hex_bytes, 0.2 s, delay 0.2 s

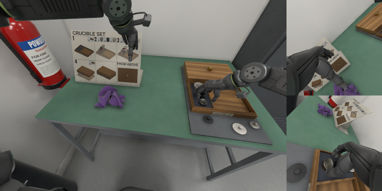R 294 400 371, 0 100 0, -79 0 62, 45, tips 13 9 105, 20 67 105, 5 67 105, -8 34 55, -18 33 50. L -40 205 434, 0 100 0, -15 0 -99, 81, tips 13 10 103, 18 -89 104, 3 -90 105, -11 -90 102, -24 -88 86. Base. Camera 475, 0 72 70, 100 0 0

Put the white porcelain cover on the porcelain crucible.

8385ED8287FA7FD8529B48008268018017F08008007F4800800800800800800800800800800800800800000800800800800800800800800800800800800800800800800800800
